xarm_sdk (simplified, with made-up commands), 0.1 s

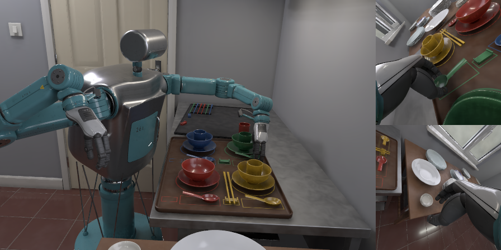R 331 -466 202, 0 0 -100, 94 -34 0, 48, tips 15 15 124, 21 78 126, 4 78 125. L 631 111 39, -5 -1 -100, -43 91 1, 30, tips 15 -25 124, 21 -69 125, 4 -71 125. Base. Camera 839 -991 553, -40 85 -34, 90 44 3
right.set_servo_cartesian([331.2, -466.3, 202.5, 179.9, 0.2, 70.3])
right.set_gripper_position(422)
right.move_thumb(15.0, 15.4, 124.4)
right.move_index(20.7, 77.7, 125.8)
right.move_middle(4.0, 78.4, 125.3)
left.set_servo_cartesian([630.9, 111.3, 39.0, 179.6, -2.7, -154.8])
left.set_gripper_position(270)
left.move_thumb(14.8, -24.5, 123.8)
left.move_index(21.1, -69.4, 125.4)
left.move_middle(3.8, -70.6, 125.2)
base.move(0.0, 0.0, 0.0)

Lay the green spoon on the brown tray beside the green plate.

right.set_servo_cartesian([331.0, -466.1, 202.3, 179.9, 0.2, 70.3])
right.set_gripper_position(425)
right.move_thumb(15.1, 15.1, 124.4)
right.move_middle(4.0, 78.7, 125.3)
left.set_servo_cartesian([631.0, 111.5, 22.1, 179.9, -2.5, -154.8])
left.set_gripper_position(138)
left.move_thumb(15.9, -32.1, 122.4)
left.move_index(20.9, -63.2, 124.2)
left.move_middle(3.9, -67.5, 124.5)
